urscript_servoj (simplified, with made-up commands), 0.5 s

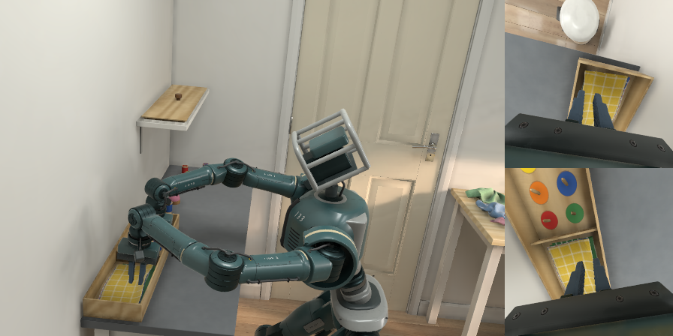R joints 104 -5 -106 44 -71 86 137, 585 21 886, 8 0 -100, -100 0 -8, 17. L joints 97 32 -89 70 -89 94 -52, 584 210 888, 8 0 -100, 100 1 8, 17. Torso joints 246. Base. Camera 256 1441 1752, 2 -93 -36, -100 -5 9
right: servoj([1.8188, -0.0802, -1.8422, 0.7691, -1.2438, 1.4986, 2.3874])
right: rq_move(216)
left: servoj([1.6997, 0.5593, -1.5478, 1.2140, -1.5465, 1.6321, -0.9088])
left: rq_move(216)
set_torso([0.246])
set_base([0.000, 0.000, 0.0000])

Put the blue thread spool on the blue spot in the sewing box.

right: servoj([1.8209, -0.0734, -1.8380, 0.7710, -1.2401, 1.5021, 2.3832])
left: servoj([1.7035, 0.5609, -1.5469, 1.2158, -1.5453, 1.6378, -0.9076])
set_base([0.000, 0.000, -0.0001])
